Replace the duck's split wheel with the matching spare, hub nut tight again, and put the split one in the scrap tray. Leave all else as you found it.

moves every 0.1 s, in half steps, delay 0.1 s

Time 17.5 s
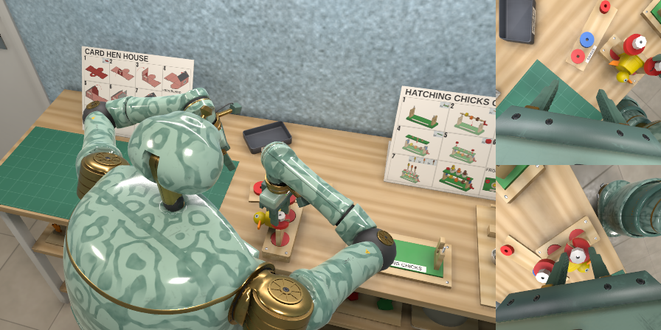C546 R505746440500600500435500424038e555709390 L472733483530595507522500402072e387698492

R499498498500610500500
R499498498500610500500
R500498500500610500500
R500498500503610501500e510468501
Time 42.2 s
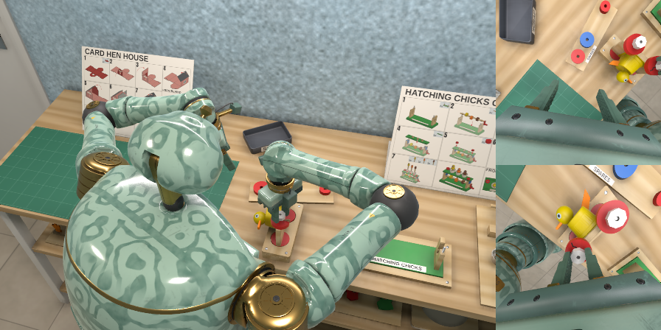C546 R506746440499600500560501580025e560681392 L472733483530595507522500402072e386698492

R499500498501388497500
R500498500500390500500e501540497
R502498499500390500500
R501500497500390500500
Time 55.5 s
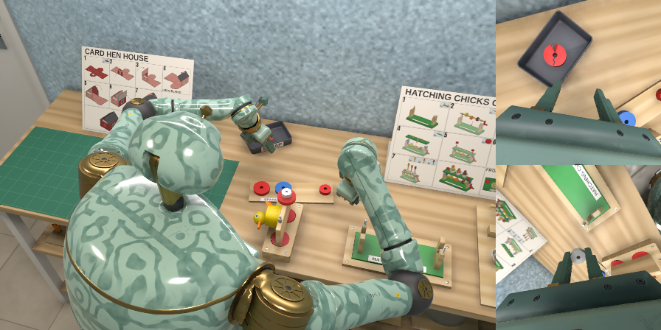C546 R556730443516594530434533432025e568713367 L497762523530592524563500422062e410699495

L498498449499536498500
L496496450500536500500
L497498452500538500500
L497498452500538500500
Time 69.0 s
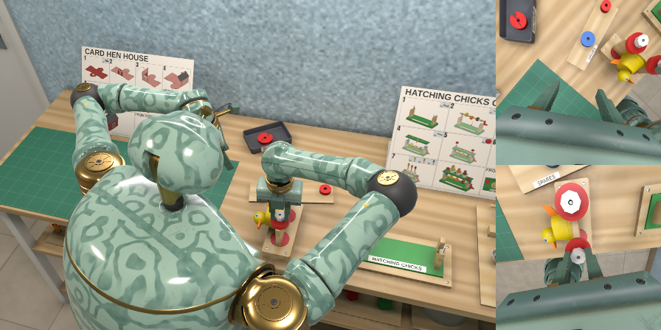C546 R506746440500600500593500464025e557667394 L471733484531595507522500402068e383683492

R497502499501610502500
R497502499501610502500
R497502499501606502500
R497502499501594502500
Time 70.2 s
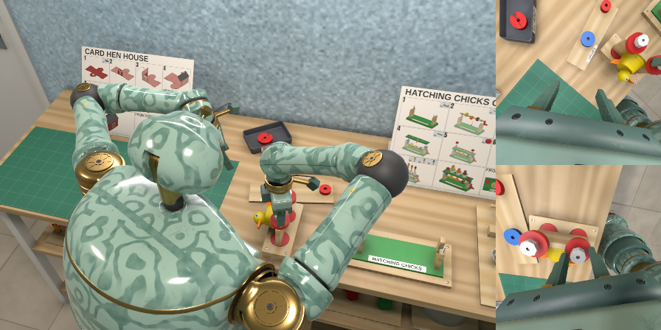C546 R505746440500600500513500401038e552657395 L471733484531595507522500402068e383683492

R500498500500496500500
R500498500500472500500
R500498500500446500500
R500500500500418500500
R499500498500398500500
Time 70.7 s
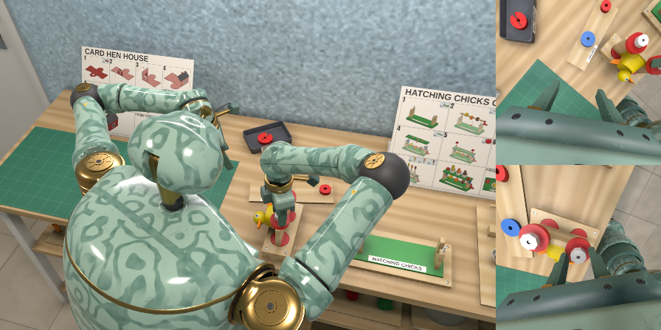C546 R505746440500600500540500408038e554661395 L471733484531595507522500402068e383683492

R499500498500392500500
R500498500500390500500
R500500500500388500500
R500500500500390500500e514544496
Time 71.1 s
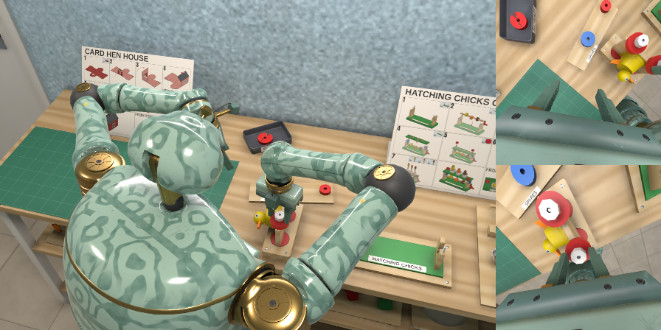C546 R505746440500600500594500467038e557669394 L471733484531595507522500402068e383683492

R501500497502390499500
R501500497502390499500
R499498498500388500500
R500498500499390498500
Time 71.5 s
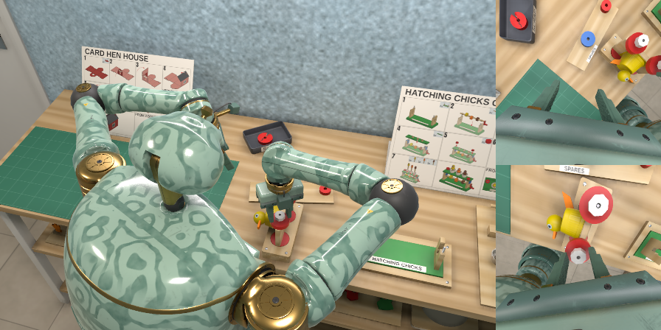C546 R506746440500600500588500547038e560677393 L471733484531595507522500402068e383683492

R500500500499390498500
R500500500500390500500
R499500498500390500500e503542493
R499500498502388499500
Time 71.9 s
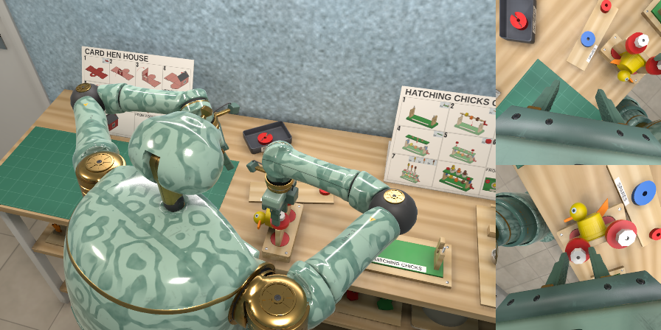C546 R506746440499600500524500597038e560685392 L471733484531595507522500402068e383683492

R499500498502388499500
R500500500500390500500
R500498500500390500500
R499498498500390500500e494538499
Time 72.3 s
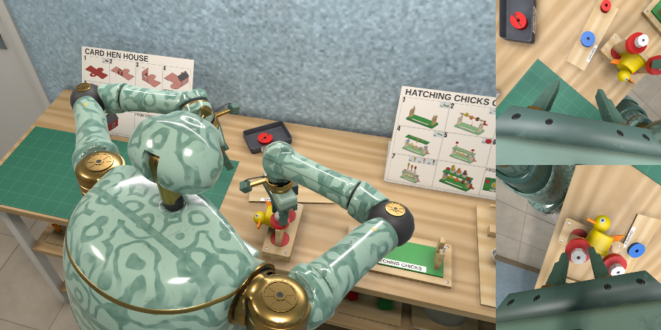C546 R506746440499600500444500583038e560692391 L471733484531595507522500402068e383683492

R499500498502390499500
R500500500502390499500
R500498500499390498500
R499500498499390498500e487538499
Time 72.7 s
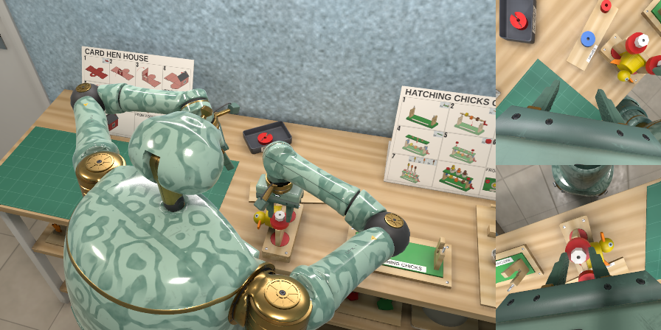C546 R506746440499600500403499525038e559699391 L471733484531595507522500402068e383683492

R499500498500388500500
R500500500500392500500
R500500500500408500500
R500500500500430500500
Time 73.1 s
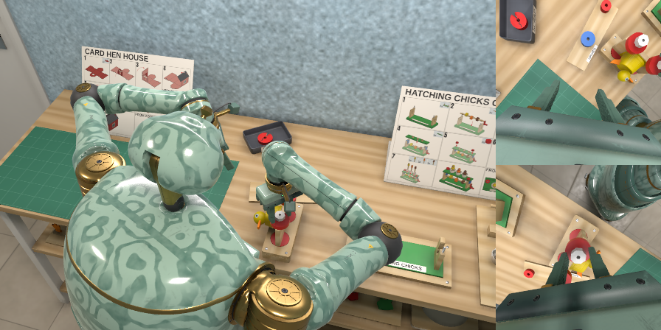C546 R505746440500600500421500438038e556707390 L471733484531595507522500402068e383683492

R499498498502462499500
R499498498500488500500
hold
hold
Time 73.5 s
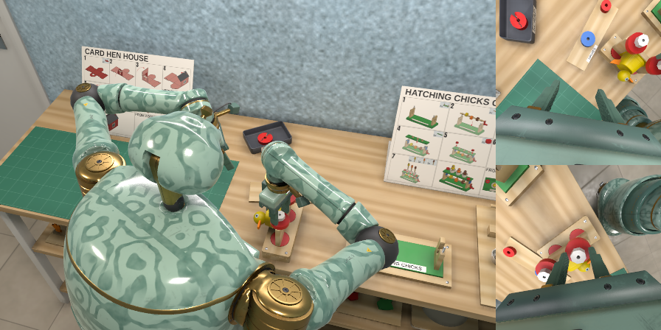C546 R505746440500600500439500421038e555709390 L471733484531595507522500402068e383683492

R500500500500500500462
hold
hold
hold
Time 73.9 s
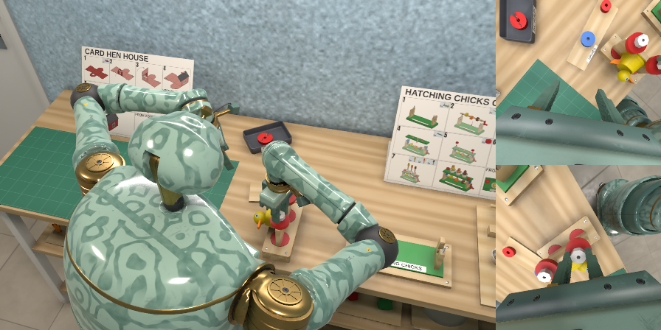C546 R506746440500600500439499421025e555709390 L471733484531595507522500402068e383683492

R499500498502506499500e497506499
R499500498502528499500e500498500
R499500498500554500500
R500500500500582500500
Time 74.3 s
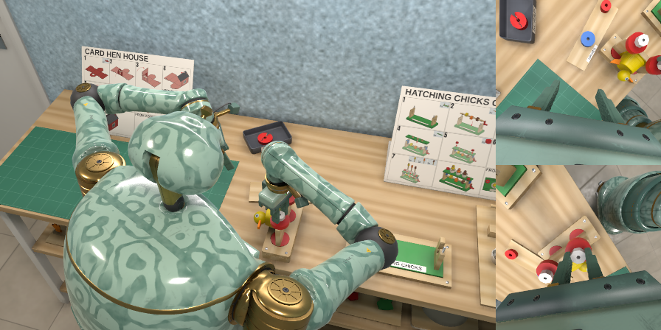C546 R505746440500600500432500426025e555709390 L471733484531595507522500402068e383683492

R500500500500602500500e513468501
R499500498501610502500
R499500498500610500500
R499500498500610500500e509466503
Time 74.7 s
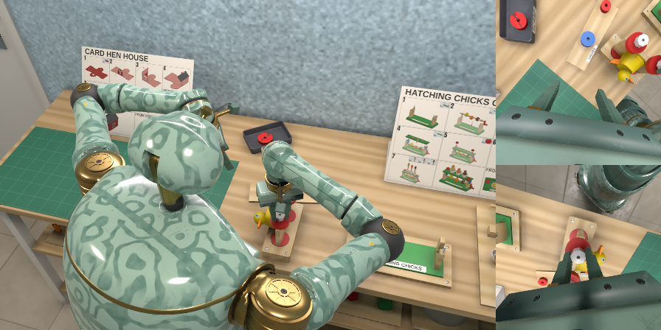C546 R506746440500600500400500499025e558699391 L471733484531595507522500402068e383683492

R499500498500610500500
R499500498500612500500
R499500498500612500500
R499498498500610500500e504470502
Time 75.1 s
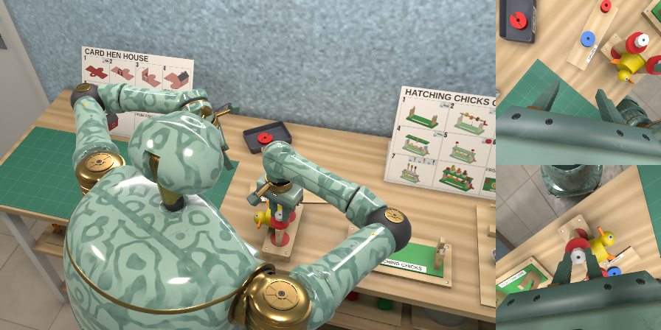C546 R506746440500600500432500573025e560691392 L471733484531595507522500402068e383683492

R499498498500610500500
R499498498500610500500
R499498498500610500500
R499498498500610500500
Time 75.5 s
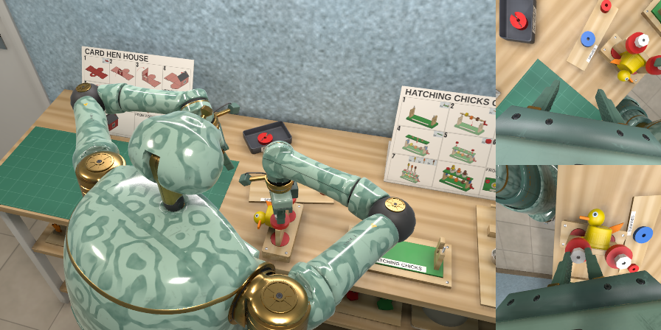C546 R506746440500600500508500600025e560684392 L471733484531595507522500402068e383683492

R499498498501610502500e500468500
R499498498501612502500
R499498498500612500500
R498498501500610500500
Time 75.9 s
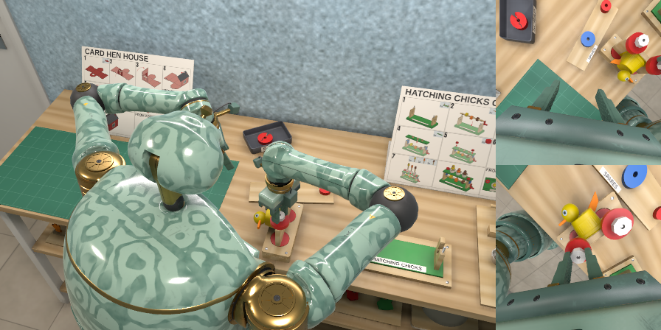C546 R506746440500600500579500561025e559676393 L471733484531595507522500402068e383683492

R500498500500610500500
R500498500500610500500e494466502
R499498498500612500500
R499498498500612500500
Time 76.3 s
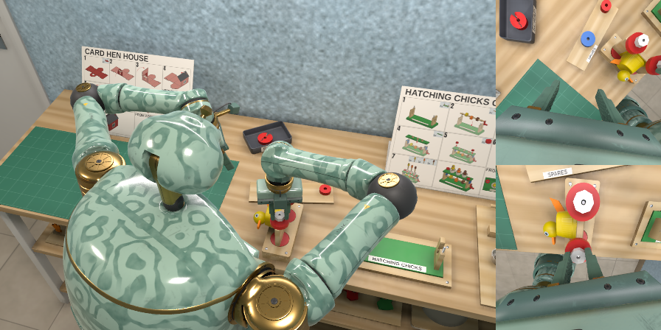C546 R505746440500600500598500482025e557668394 L471733484531595507522500402068e383683492

R499498498500610500500
R499498498500610500500
R499498498500608500500
R499498498500592500500e488472500
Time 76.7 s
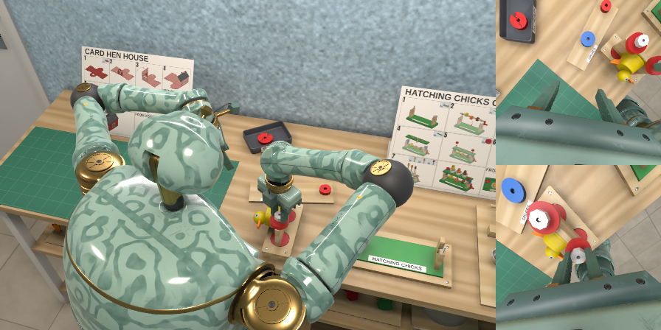C546 R505746440500600500553500415025e553659395 L471733484531595507522500402068e383683492

R499498498500570500500
R499498498500538500500
R499498498500514500500
hold
